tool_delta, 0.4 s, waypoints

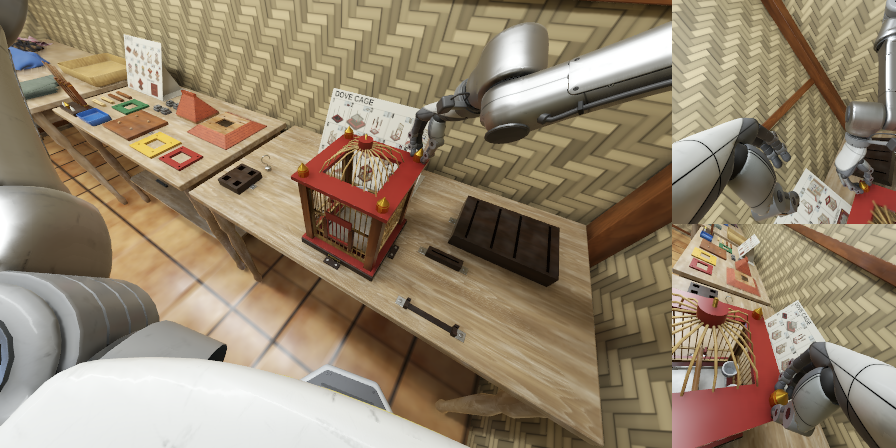R 205 307 475, 0 100 -1, -27 1 96, 16, tips 16 34 134, 25 68 135, 6 66 135, -11 45 61. L 37 3 519, 32 94 13, -87 34 -35, 42, tips 14 -22 134, 25 -80 135, 7 -80 135, -11 -80 131. Base. Camera 584, 0 77 64, 100 0 0

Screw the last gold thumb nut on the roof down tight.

R502500500500500588485t501524491i498487495m500490496r500502499 L500500500500500501501t500500500m500499500r500499500 B500500500
